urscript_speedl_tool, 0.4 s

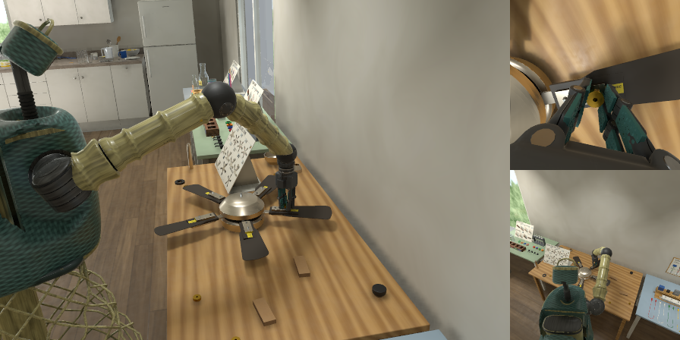R 101 849 1647, 0 100 0, 81 0 -58, 23. Base. Camera 1708, -2 39 92, 100 4 0

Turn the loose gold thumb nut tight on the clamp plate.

speedl(in_tool([-0.001, -0.001, 0.000, 0.02, -0.01, 2.21]), a=5)
rq_move(222)
set_base([0.000, 0.000, 0.000])
